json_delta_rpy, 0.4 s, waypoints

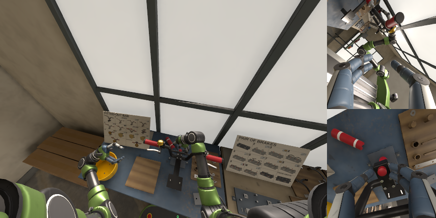R 485 -120 932, 0 0 -100, -50 -87 0, 33, tips 0 -26 146, 12 25 146, -12 25 147. L 401 259 1053, -8 -99 9, 73 0 69, 40, tips 0 29 146, 12 -28 147, -12 -28 146. Base. Camera 115 2 1703, 72 1 -69, 1 -100 0

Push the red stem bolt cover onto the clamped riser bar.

{"right": {"position": {"x": -0.1, "y": -0.2, "z": 12.9}, "grip": 0.27, "thumb": {"thumb_x": 0.0, "thumb_y": 0.3, "thumb_z": -0.1}, "index": {"index_x": 0.0, "index_y": 0.1, "index_z": -0.1}, "middle": {"middle_x": 0.0, "middle_y": -0.1, "middle_z": -0.1}}, "left": {"position": {"x": -0.1, "y": -0.1, "z": 0.1}, "grip": 0.32, "thumb": {"thumb_x": 0.0, "thumb_y": -0.1, "thumb_z": 0.0}, "index": {"index_x": 0.0, "index_y": -0.1, "index_z": -0.1}, "middle": {"middle_x": 0.0, "middle_y": 0.5, "middle_z": -0.1}}}
